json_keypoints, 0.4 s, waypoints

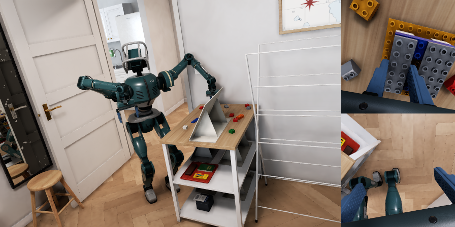R 409 -255 997, 0 0 -100, 0 -100 0, 110. L 201 570 822, 1 1 -100, -76 -65 -1, 31. Base. Camera 1990 -620 1531, -87 37 -33, 44 88 -17
{"right": {"points": [409.0, -255.0, 1117.4, 409.3, -189.9, 997.4, 409.1, -319.9, 997.4]}, "left": {"points": [200.2, 568.4, 942.2, 181.7, 553.5, 821.9, 220.2, 586.3, 822.5]}, "base": [0.0, 0.0, 0.000]}

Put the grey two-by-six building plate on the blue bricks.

{"right": {"points": [409.1, -254.8, 1117.3, 409.4, -189.8, 997.3, 409.2, -319.8, 997.3]}, "left": {"points": [201.7, 567.2, 941.1, 194.7, 562.4, 821.0, 210.1, 575.5, 821.3]}, "base": [0.1, -0.1, 0.000]}
